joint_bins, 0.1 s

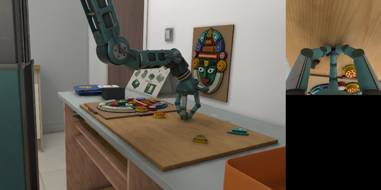R joints -22 14 78 -21 -57 -146, 502 136 32, 0 0 -100, -100 10 0, 15, tips 0 -16 152, 13 8 152, -14 8 152. Torso joints 777. Base. Camera 67 -801 302, 25 95 -18, 97 -25 3

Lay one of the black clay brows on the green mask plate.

128 128 131 129 125 127 1 128 128 128 128 128 128 128 128 128 128 128 128 128
